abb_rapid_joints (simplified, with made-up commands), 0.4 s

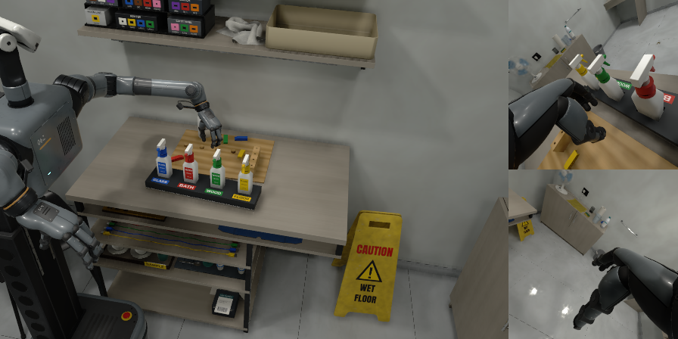R joints -32 78 67 135 92 -89 28, 390 -409 1328, 0 0 -100, 100 0 0, 96, tips 17 -13 122, 29 106 123, 6 107 125, -18 107 121. L joints -14 68 12 94 96 -62 -43, 455 525 1001, -2 -5 -100, -84 54 -1, 45, tips 17 -16 123, 26 -78 125, 6 -77 124, -13 -40 67. Torso joints 798. Base. Camera 858 -987 2051, -11 79 -61, 99 16 4
T_ROB_R: MoveAbsJ [-31.8,78.0,66.7,135.1,92.3,-88.6,28.3], v10, fine, tool0;
T_ROB_R: g_MoveTo 96.0;
T_ROB_R: Set_thumb [16.8,-12.7,121.9];
T_ROB_R: Set_index [29.1,106.0,123.5];
T_ROB_R: Set_middle [5.6,107.0,124.6];
T_ROB_R: Set_ring [-18.0,106.8,121.1];
T_ROB_L: MoveAbsJ [-14.4,67.5,12.5,94.4,95.5,-62.3,-43.1], v10, fine, tool0;
T_ROB_L: g_MoveTo 44.8;
T_ROB_L: Set_thumb [17.3,-16.0,123.5];
T_ROB_L: Set_index [26.3,-77.5,124.6];
T_ROB_L: Set_middle [5.6,-77.1,124.5];
T_ROB_L: Set_ring [-13.1,-40.0,66.5];
Set_torso [797.8];
Set_base [0.0,0.0,0.0];

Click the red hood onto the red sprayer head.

T_ROB_L: MoveAbsJ [-22.0,63.1,17.4,88.7,100.5,-68.0,-62.0], v300, fine, tool0;
T_ROB_L: Set_thumb [17.7,-15.5,124.2];
T_ROB_L: Set_index [26.4,-77.1,124.6];
T_ROB_L: Set_middle [5.6,-77.3,124.5];
T_ROB_L: Set_ring [-13.2,-40.0,66.6];
Set_base [-0.1,0.0,0.0];
